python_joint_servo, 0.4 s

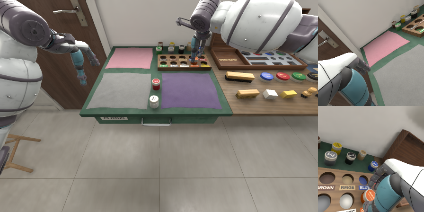R joints 125 40 -88 94 -127 87 -96, 891 -194 863, 0 0 -100, 87 -49 0, 43, tips 22 26 153, 30 89 155, 6 90 154. L joints 72 47 -12 123 46 -103 32, 698 321 895, 0 0 -100, -100 0 0, 119, tips 21 13 152, 30 -130 154, 6 -130 154. Torso joints 275. Base. Camera 255 1 1216, 62 1 -79, 2 -100 0
right.servo_j([2.188, 0.696, -1.537, 1.634, -2.221, 1.517, -1.680])
right.gripper.move(0.043)
right.move_thumb(0.022, 0.026, 0.153)
right.move_index(0.030, 0.089, 0.155)
right.move_middle(0.006, 0.090, 0.154)
left.servo_j([1.250, 0.814, -0.216, 2.153, 0.805, -1.795, 0.566])
left.gripper.move(0.119)
left.move_thumb(0.021, 0.013, 0.152)
left.move_index(0.030, -0.130, 0.154)
left.move_middle(0.006, -0.130, 0.154)
torso.move(0.275)
base.move(0.000, 0.000, 0.000)

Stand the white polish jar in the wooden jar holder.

right.servo_j([2.218, 0.697, -1.517, 1.720, -2.195, 1.597, -1.632])
right.gripper.move(0.055)
right.move_thumb(0.022, 0.019, 0.153)
right.move_index(0.030, 0.097, 0.155)
right.move_middle(0.006, 0.097, 0.154)
